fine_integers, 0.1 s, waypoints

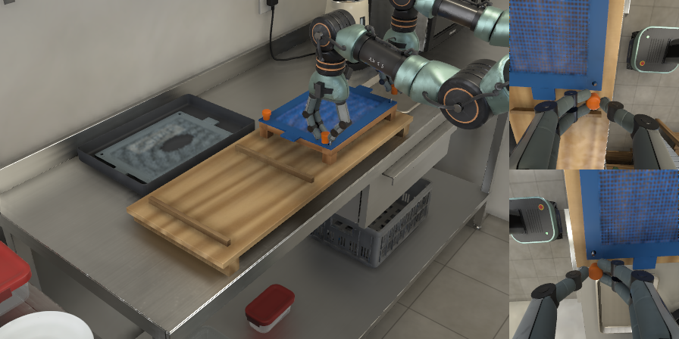R 625 -152 1029, 0 0 -100, 100 -1 0, 12, tips 0 -15 146, 12 13 147, -12 14 147. L 627 150 1028, 0 0 -100, -100 1 0, 11, tips 0 16 145, 12 -13 146, -12 -12 146. Base. Camera -15 1151 1715, 54 -64 -55, -77 -64 -1
62526,-15157,102929,-22280,-22103,18,1155,0,-1493,14562,1152,1294,14652,-1152,1449,14691,62716,15033,102846,-22143,22259,-50,1094,0,1554,14466,1152,-1268,14645,-1151,-1231,14622,0,0,0

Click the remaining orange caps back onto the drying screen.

62355,-14675,102838,-22276,-22100,-84,37,0,-415,14119,1151,684,14422,-1151,574,14400,62540,14412,102784,-22287,22218,-40,0,0,490,14056,1152,-275,14250,-1152,-261,14246,-3,3,0
